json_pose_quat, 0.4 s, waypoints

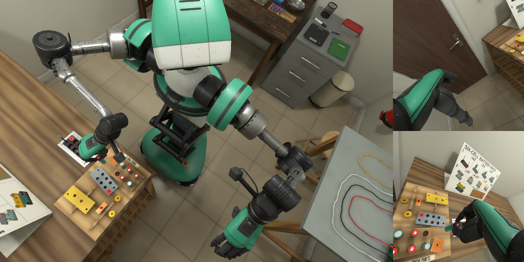R 456 -70 1030, 0 0 -100, 87 -49 0, 3, tips 15 35 124, 16 61 125, 7 44 65, -9 41 58, -21 40 53. L 385 412 1174, 0 0 -100, -100 0 0, 96, tips 15 12 123, 21 -106 124, 4 -106 125, -13 -107 122, -28 -104 102. Base. Camera 469 256 1798, -39 -13 -91, -59 80 14
{"right": {"position": [0.456, -0.070, 1.030], "rotation": [0.001, 0.863, 0.505, 0.000], "gripper": 0.003, "thumb": [0.015, 0.035, 0.124], "index": [0.016, 0.061, 0.125], "middle": [0.007, 0.044, 0.065], "ring": [-0.009, 0.041, 0.058], "little": [-0.021, 0.040, 0.053]}, "left": {"position": [0.385, 0.412, 1.174], "rotation": [0.001, 0.707, -0.707, 0.001], "gripper": 0.096, "thumb": [0.015, 0.012, 0.123], "index": [0.021, -0.106, 0.124], "middle": [0.004, -0.106, 0.125], "ring": [-0.013, -0.107, 0.122], "little": [-0.028, -0.104, 0.102]}, "base": [0.000, 0.000, 0.000]}

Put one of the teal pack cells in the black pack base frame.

{"right": {"position": [0.459, -0.171, 1.031], "rotation": [0.000, 0.865, 0.501, 0.002], "gripper": 0.000, "thumb": [0.017, 0.054, 0.117], "index": [0.019, 0.042, 0.118], "middle": [0.007, 0.045, 0.063], "ring": [-0.009, 0.041, 0.057], "little": [-0.021, 0.041, 0.051]}, "left": {"position": [0.385, 0.411, 1.175], "rotation": [0.000, 0.707, -0.707, 0.000]}, "base": [0.000, 0.000, 0.001]}
